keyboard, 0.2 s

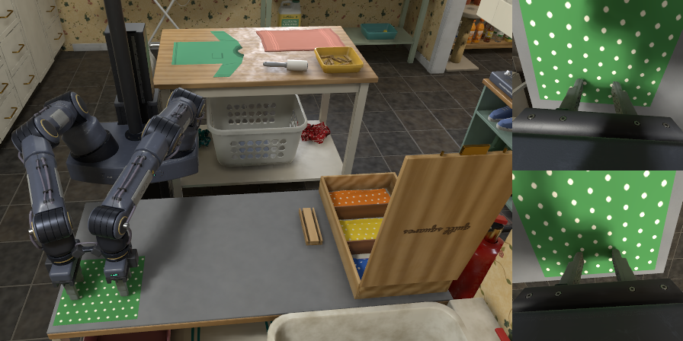R -444 930 679, 0 100 0, 11 0 -99, 45. L -322 930 692, 0 100 0, -11 0 99, 45. Base. Camera 946, 1 62 78, 100 -2 0

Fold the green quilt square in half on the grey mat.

L> f1 w1
